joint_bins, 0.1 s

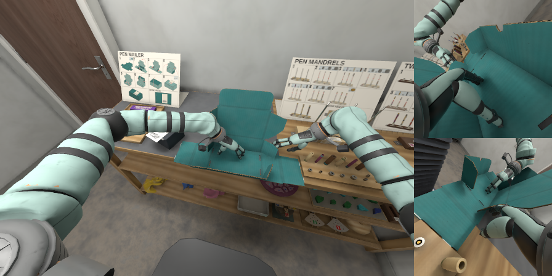R joints 57 43 -31 68 122 -103 -39, 565 -221 877, 3 -2 -100, -4 100 -3, 49, tips 8 48 98, 17 110 90, 3 110 91. L joints 80 44 -82 88 115 -45 -30, 509 24 852, 9 -3 -100, -1 100 -3, 81, tips 12 9 104, 18 -86 105, 3 -88 105. Torso joints 231. Base. Camera 145 19 1355, 65 19 -74, 24 -97 -3

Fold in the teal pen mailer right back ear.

128 128 128 128 128 128 128 156 128 128 128 128 128 128 128 128 128 128 128 128 128 128 128 128 255 128 128 128 128 128 128 128 128 128 128 128 128 128
